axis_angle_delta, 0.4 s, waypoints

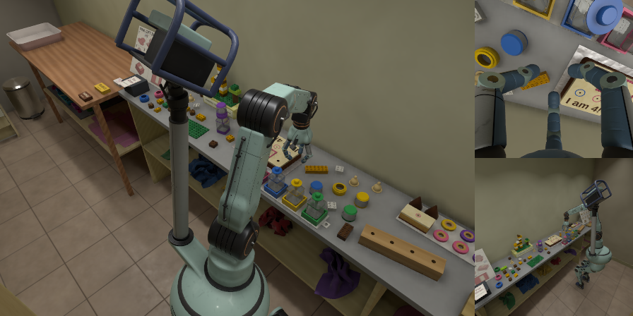R 400 131 152, 0 0 -100, 10 100 0, 43, tips 0 -30 146, 26 15 146, -25 15 146. Base. Camera -363 -451 1001, 46 58 -67, 76 -65 -5

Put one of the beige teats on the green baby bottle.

position: 9.4 -11.2 -2.8; rotation: -0.01 -0.06 1.00 19.7; gripper: 4.4; thumb: 0.0 -0.1 0.0; index: 0.1 0.1 0.0; middle: -0.1 0.1 0.0
base: 0.0 0.0 0.0
